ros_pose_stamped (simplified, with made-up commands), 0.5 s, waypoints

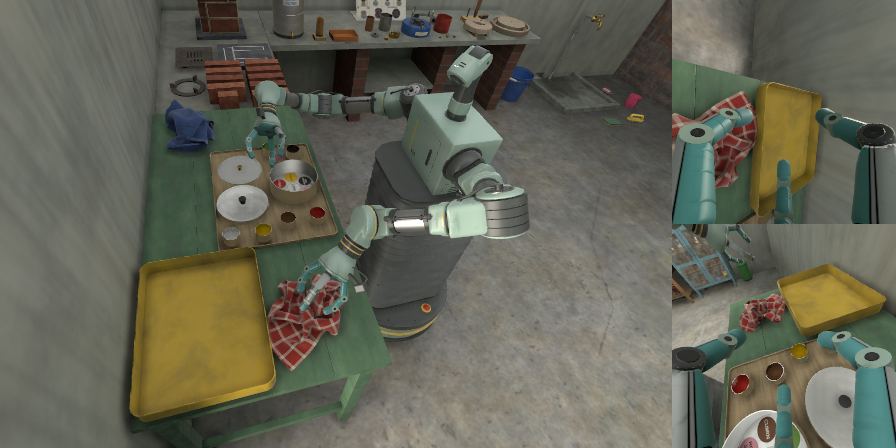R 598 -128 261, 16 88 -46, 67 -44 -60, 89, tips 0 -56 147, 44 26 147, -44 26 147. L 584 420 256, 64 34 -69, 48 53 70, 80, tips 0 48 147, 42 -24 147, -42 -24 147. Base. Camera 717 820 1038, -25 -60 -76, -95 28 9
right_pose: {position: {x: 0.5975, y: -0.1276, z: 0.2610}, orientation: {x: -0.809, y: -0.272, z: -0.252, w: 0.456}}
right_gripper: {position: 0.0889}
right_thumb: {thumb_x: 0.0000, thumb_y: -0.0558, thumb_z: 0.1467}
right_index: {index_x: 0.0439, index_y: 0.0255, index_z: 0.1468}
right_middle: {middle_x: -0.0439, middle_y: 0.0255, middle_z: 0.1468}
left_pose: {position: {x: 0.5836, y: 0.4198, z: 0.2562}, orientation: {x: 0.372, y: 0.841, z: 0.309, w: 0.243}}
left_gripper: {position: 0.0805}
left_thumb: {thumb_x: 0.0000, thumb_y: 0.0484, thumb_z: 0.1468}
left_index: {index_x: 0.0416, index_y: -0.0241, index_z: 0.1466}
left_middle: {middle_x: -0.0416, middle_y: -0.0241, middle_z: 0.1466}
base: {forward: 0.0000, left: 0.0000, turn_left: 0.000}

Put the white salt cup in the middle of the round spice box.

right_pose: {position: {x: 0.6453, y: -0.0863, z: 0.2269}, orientation: {x: -0.871, y: -0.081, z: -0.238, w: 0.422}}
right_gripper: {position: 0.0695}
right_thumb: {thumb_x: 0.0000, thumb_y: -0.0455, thumb_z: 0.1462}
right_index: {index_x: 0.0374, index_y: 0.0215, index_z: 0.1463}
right_middle: {middle_x: -0.0374, middle_y: 0.0215, middle_z: 0.1463}
left_pose: {position: {x: 0.5836, y: 0.4198, z: 0.2561}, orientation: {x: 0.373, y: 0.840, z: 0.309, w: 0.243}}
left_gripper: {position: 0.0809}
left_thumb: {thumb_x: 0.0000, thumb_y: 0.0485, thumb_z: 0.1469}
left_index: {index_x: 0.0419, index_y: -0.0244, index_z: 0.1466}
left_middle: {middle_x: -0.0419, middle_y: -0.0244, middle_z: 0.1466}
base: {forward: 0.0000, left: 0.0001, turn_left: 0.000}
